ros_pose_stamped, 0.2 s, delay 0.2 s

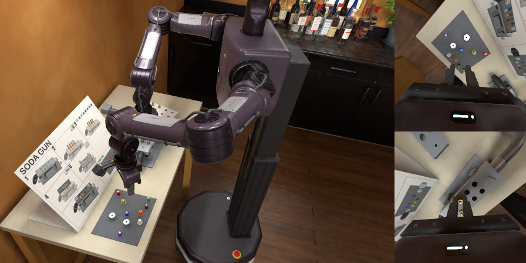R 425 -7 958, 0 0 -100, -87 -49 0, 11. L 446 321 1016, 0 0 -100, 49 -87 0, 25. Base. Camera 314 929 1812, -9 -75 -66, -100 5 9
right_pose: {position: {x: 0.4250, y: -0.0069, z: 0.9582}, orientation: {x: 0.863, y: -0.505, z: -0.001, w: 0.001}}
right_gripper: {position: 0.0107}
left_pose: {position: {x: 0.4458, y: 0.3212, z: 1.0164}, orientation: {x: 0.967, y: 0.253, z: 0.000, w: 0.000}}
left_gripper: {position: 0.0251}
base: {forward: 0.0000, left: 0.0000, turn_left: 0.000}

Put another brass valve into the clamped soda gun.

right_pose: {position: {x: 0.4253, y: -0.0067, z: 0.9551}, orientation: {x: 0.863, y: -0.505, z: -0.001, w: 0.000}}
right_gripper: {position: 0.0257}
left_pose: {position: {x: 0.4457, y: 0.3208, z: 1.0166}, orientation: {x: 0.967, y: 0.253, z: 0.001, w: 0.000}}
